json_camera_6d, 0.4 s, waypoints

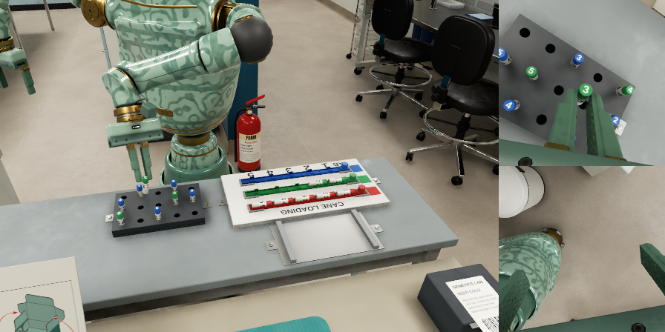R -734 -251 1214, 0 82 57, -92 -23 32, 110. L -235 22 850, 18 98 7, -86 19 -47, 11. Base. Camera 1457, 0 -82 -57
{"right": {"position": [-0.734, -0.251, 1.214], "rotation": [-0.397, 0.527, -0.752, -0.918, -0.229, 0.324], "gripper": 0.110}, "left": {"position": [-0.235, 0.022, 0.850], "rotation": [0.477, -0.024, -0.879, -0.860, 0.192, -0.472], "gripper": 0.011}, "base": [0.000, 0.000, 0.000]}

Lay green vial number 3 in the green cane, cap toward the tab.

{"right": {"position": [-0.734, -0.251, 1.214], "rotation": [-0.397, 0.526, -0.752, -0.918, -0.230, 0.323], "gripper": 0.110}, "left": {"position": [-0.124, 0.009, 0.864], "rotation": [0.787, 0.183, -0.589, -0.616, 0.222, -0.755], "gripper": 0.000}, "base": [0.000, 0.000, 0.000]}
